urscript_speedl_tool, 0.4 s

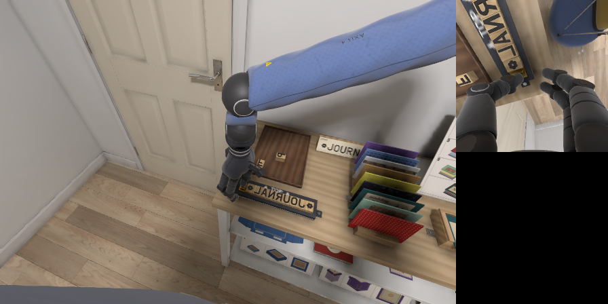R 31 608 404, 0 100 0, -69 0 -72, 33, tips 0 -28 176, 15 28 178, -15 27 178. Base. Camera 664, 0 73 68, 100 0 0

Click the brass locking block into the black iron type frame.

speedl(in_tool([-0.003, -0.003, -0.007, 0.03, 0.00, 0.00]), a=5)
rq_move(198)
set_thumb([0.000, -0.003, 0.001])
set_index([0.000, 0.000, 0.000])
set_middle([0.000, 0.000, 0.000])
set_base([0.000, 0.000, 0.000])
